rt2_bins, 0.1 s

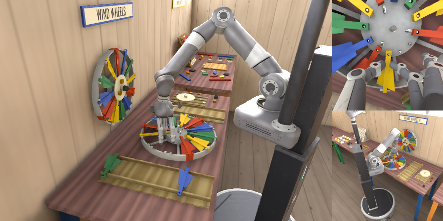R 455 329 863, -2 5 -100, -87 49 4, 8, tips 0 -17 175, 30 97 176, 0 14 177, -30 94 176. Base. Camera -291 1059 1520, 63 -63 -46, -70 -71 2

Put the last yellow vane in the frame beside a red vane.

0 128 128 129 128 128 128 234 128 126 128 128 128 128 128 130 128 128 128 128 128 128 128
